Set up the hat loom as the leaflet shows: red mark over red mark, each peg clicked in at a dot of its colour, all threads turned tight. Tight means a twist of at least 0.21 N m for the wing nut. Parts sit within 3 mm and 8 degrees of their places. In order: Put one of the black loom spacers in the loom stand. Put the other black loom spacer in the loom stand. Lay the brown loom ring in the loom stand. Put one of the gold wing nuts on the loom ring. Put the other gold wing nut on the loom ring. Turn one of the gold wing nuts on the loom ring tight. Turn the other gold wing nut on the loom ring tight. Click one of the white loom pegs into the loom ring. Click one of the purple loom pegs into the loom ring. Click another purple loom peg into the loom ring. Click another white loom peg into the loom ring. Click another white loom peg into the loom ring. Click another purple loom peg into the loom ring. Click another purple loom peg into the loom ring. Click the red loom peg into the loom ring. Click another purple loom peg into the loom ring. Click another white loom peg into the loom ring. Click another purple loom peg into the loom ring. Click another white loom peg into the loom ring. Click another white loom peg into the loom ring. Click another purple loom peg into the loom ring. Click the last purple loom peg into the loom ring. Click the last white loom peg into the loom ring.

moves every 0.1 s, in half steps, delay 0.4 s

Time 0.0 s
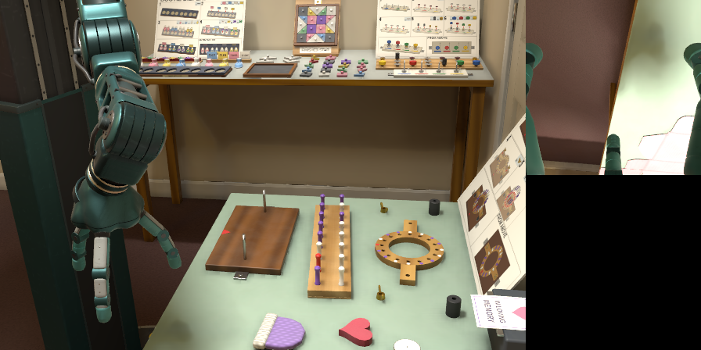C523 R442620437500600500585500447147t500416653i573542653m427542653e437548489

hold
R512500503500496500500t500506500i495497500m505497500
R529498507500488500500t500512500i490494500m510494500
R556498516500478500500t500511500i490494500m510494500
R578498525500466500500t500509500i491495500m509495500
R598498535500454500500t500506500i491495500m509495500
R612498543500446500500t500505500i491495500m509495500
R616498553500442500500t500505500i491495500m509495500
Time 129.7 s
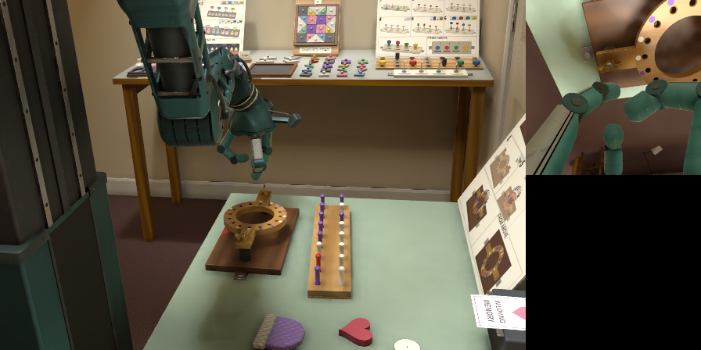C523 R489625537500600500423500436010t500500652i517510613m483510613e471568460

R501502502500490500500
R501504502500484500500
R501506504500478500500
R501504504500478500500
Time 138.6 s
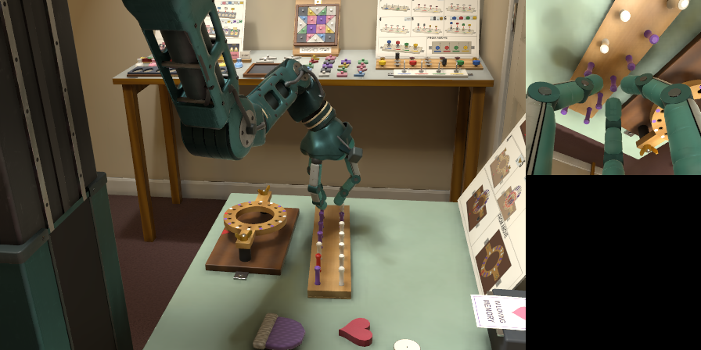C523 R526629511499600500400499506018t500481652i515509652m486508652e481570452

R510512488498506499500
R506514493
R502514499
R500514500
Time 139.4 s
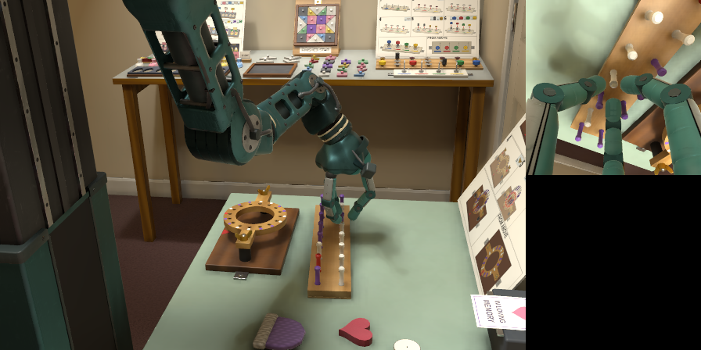C523 R531634506500600500401500514019t500482653i515509652m484509652e483570450

R500528500i496498500
R500528500t500505500m504498500
R500518500t500505500i496498500m504497500
R500508500t500505500i496498500m504498500
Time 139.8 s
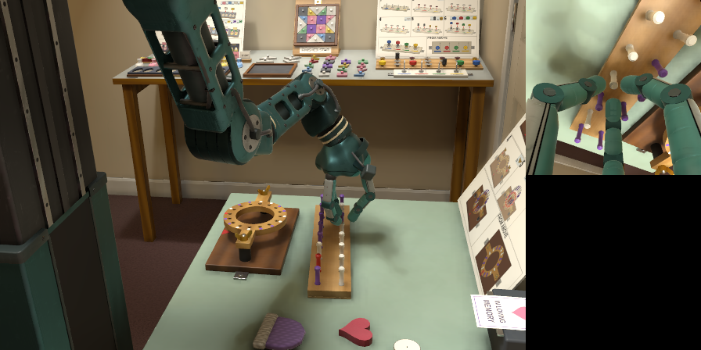C523 R531635506500600500401500514018t500483653i515509652m485509652e483570451

Rt500505500i496498500m504497500
Ri496497500m505497500
Rt500507496i491495494m510494494
R500490500t500515490i481489486m519489486
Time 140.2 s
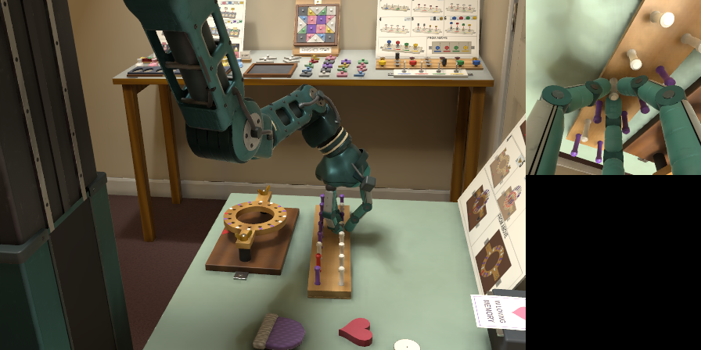C523 R531640506500600500401500514006t500490653i511506653m490506653e483570451

R498476499t500521486i474485479m526485478
R487454502500492500500m525486480
R471440508500484500500t500518489
R439444516500478500500
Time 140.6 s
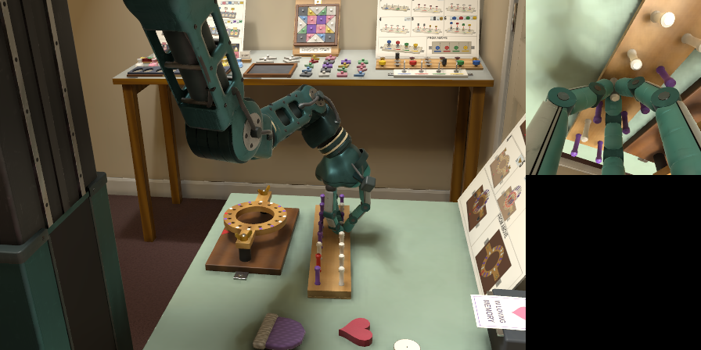C523 R531639506500600500401500514002t500492652i509505652m492505652e483570451

R412458524500474500500
R398474528500472500500
R393484531499472502500
R391488531499472502500
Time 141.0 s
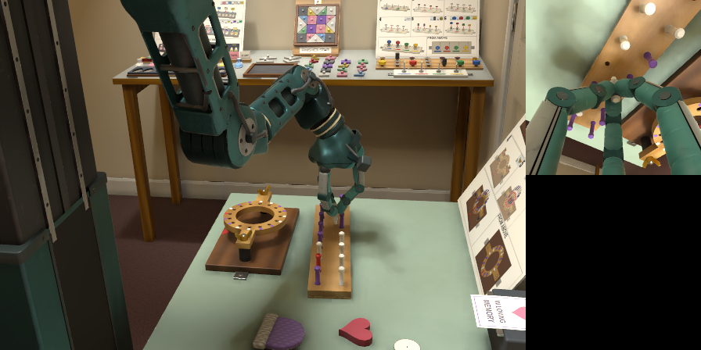C523 R524628508500600500400500503001t500493651i509505652m492505652e479572448

R393488529499472502500
R402490528499474502500
R414496525501478502500
R432504520501482502500
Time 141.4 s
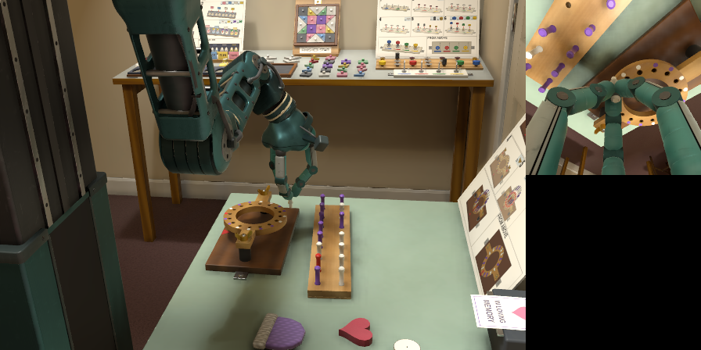C523 R501623514500600500402500482001t500493651i509505652m492505652e472573447

R452514515500486500500
R475520507500492500500
R493520502
R500514500
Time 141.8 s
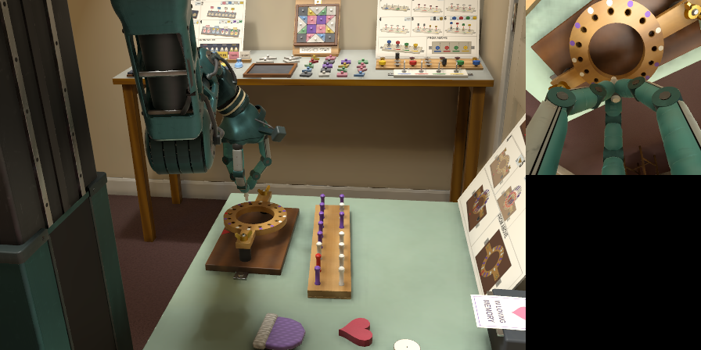C523 R482622520500600500406500466001t500493651i509505652m492505652e467573448

hold
hold
hold
R500502500
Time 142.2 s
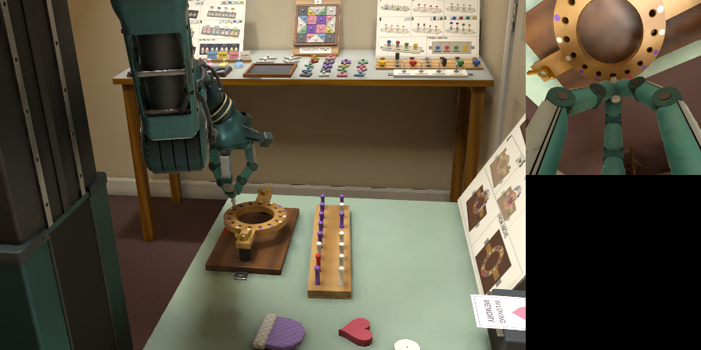C523 R479626521500600500407500462001t500493651i509505652m492505652e466573448

R499508502
R501514502
R502518501m525487480
R502522499t500517489m525487480
R503526497i475486481m525487481
R503522497i475486481m525487481
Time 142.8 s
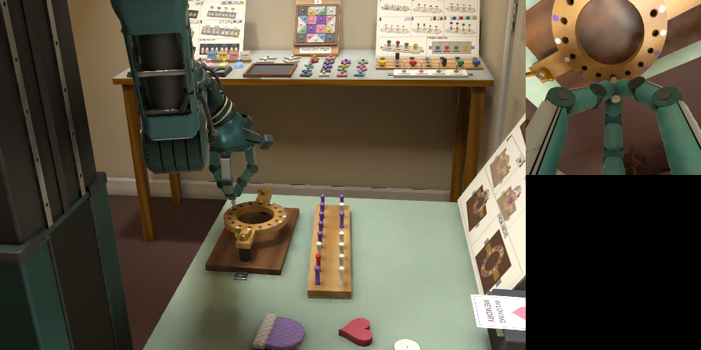C523 R479628521500600500407500462001t500493651i509505652m492505652e466572448

Rt500517490i475486481m525487481
Ri475486481m525487481
Ri475486481m525488481
Rt500513493i480489487m520490487
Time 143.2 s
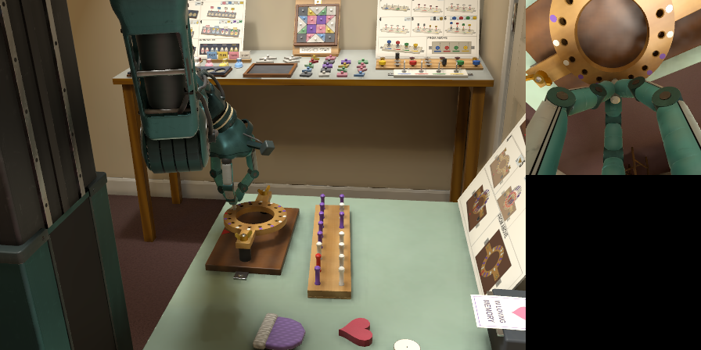C523 R479630521500600501407500462001t500493651i509505651m492505651e466572448

R501508498t500504497i493496496m507496496
R501506498t500499500i501500500m499500500
R501504498t500499500
R501500498t500499500i501501500m499501500
R501496498t500498500i501501500m499501500
